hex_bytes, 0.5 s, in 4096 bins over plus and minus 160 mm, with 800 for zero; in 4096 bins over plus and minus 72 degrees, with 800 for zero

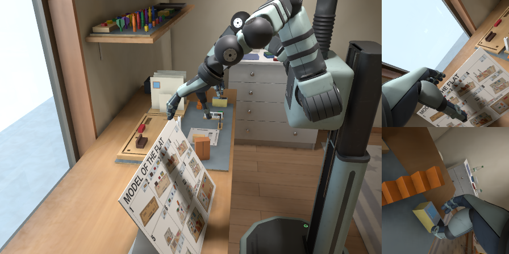R 149 623 1589, 25 97 -6, 21 0 98, 42, tips 12 13 104, 20 67 105, 5 67 105, -8 34 55. L -6 352 757, 0 100 0, 99 0 -15, 81, tips 13 10 103, 18 -89 104, 3 -89 105, -11 -90 102. Base. Camera 1458, -1 46 89, 100 1 0

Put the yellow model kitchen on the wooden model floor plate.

80A7F38078008008007B3800800800800800800800800800800800800800800800800800800000800800800800800800800800800800800800800800800
